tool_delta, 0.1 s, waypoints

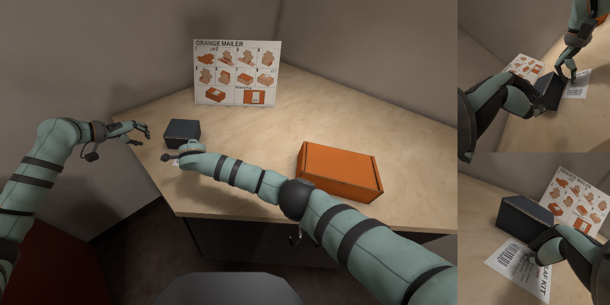R -152 514 452, -31 92 22, 14 -18 97, 2, tips 13 33 104, 18 47 105, 3 49 105. L -291 421 437, 32 90 28, -68 43 -60, 19, tips 13 -24 104, 18 -55 105, 3 -55 105. Base. Head 0 45. Camera 533, 0 74 67, 100 0 0

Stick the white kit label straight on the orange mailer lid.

R498499502501500500498t502518492i499489495m500495498 L500500500501499499499t500501500i500500500m501501500 B500500500 E498500
